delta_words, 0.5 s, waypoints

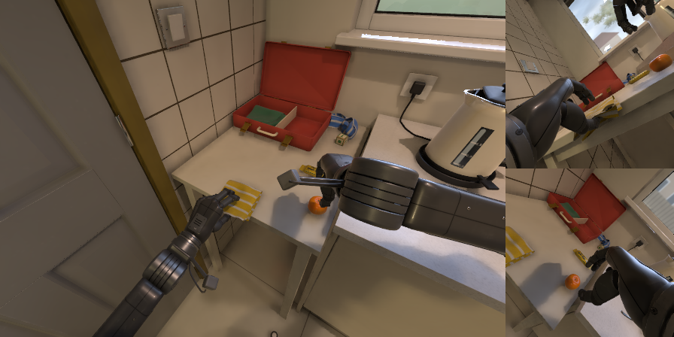R 152 354 310, 4 97 24, 17 -24 96, 49, tips 15 15 124, 24 79 125, 6 79 125, -10 40 66, -21 39 60. L -70 476 359, 46 51 73, -27 86 -43, 36, tips 15 -21 125, 24 -73 126, 6 -72 125, -10 -40 66, -21 -39 60. Base. Head 13 38. Camera 1337, -1 68 73, 100 2 0

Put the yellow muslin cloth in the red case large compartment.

R right 0 open 1t500500500i500499500m500499500r500500500l500500500 L left 1 down 28 near 2 tipnear 8 tipleft 5 open 1t500501500m500500500r500500500l500500500 E500501
